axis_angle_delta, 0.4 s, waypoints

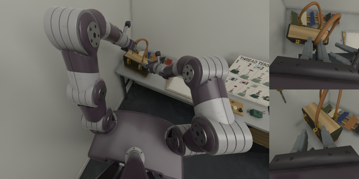R 524 45 243, 64 60 -48, 69 -73 0, 38. L 555 149 339, 62 -24 -74, -36 -93 0, 14. Base. Camera 5 15 799, 45 10 -88, 22 -98 0

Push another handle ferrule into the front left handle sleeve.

right position: -0.2 0.0 -2.0; rotation: 0.38 -0.52 -0.77 1.4
left position: 0.0 0.0 0.0; rotation: 0.34 -0.50 -0.80 0.2; gripper: 0.0
base: 0.0 0.0 0.0
